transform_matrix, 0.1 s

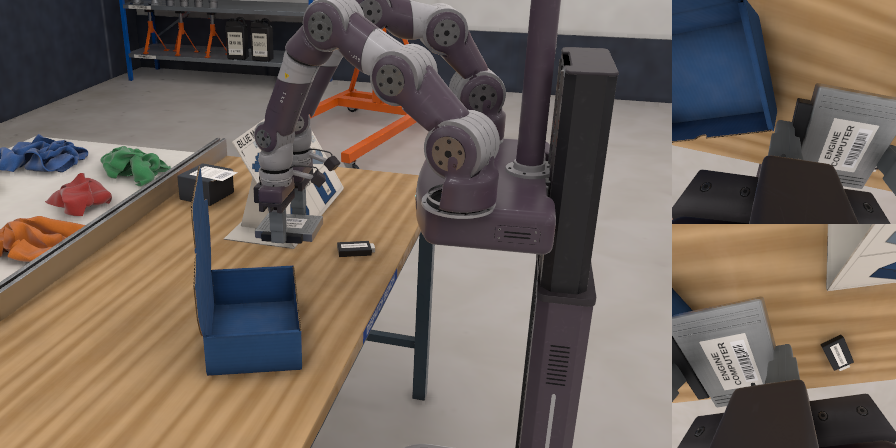R 436 -74 142, -1 -2 -100, 0 -100 2, 0. L 444 58 142, -1 2 -100, 0 -100 -2, 0. Base. Camera -17 1444 821, 21 -89 -41, -97 -23 -1
right matrix: 1.000 -0.001 -0.014 0.436 -0.001 -1.000 -0.018 -0.074 -0.014 0.018 -1.000 0.142; gripper: 0.000
left matrix: 1.000 -0.001 -0.007 0.444 -0.001 -1.000 0.019 0.058 -0.007 -0.019 -1.000 0.142; gripper: 0.000
base: 0.000 0.000 0.000

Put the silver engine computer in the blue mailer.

right matrix: 1.000 -0.003 0.001 0.438 -0.003 -1.000 0.002 -0.067 0.001 -0.002 -1.000 0.144
left matrix: 1.000 -0.003 -0.010 0.443 -0.003 -1.000 0.002 0.053 -0.010 -0.002 -1.000 0.144
base: -0.005 0.023 0.114
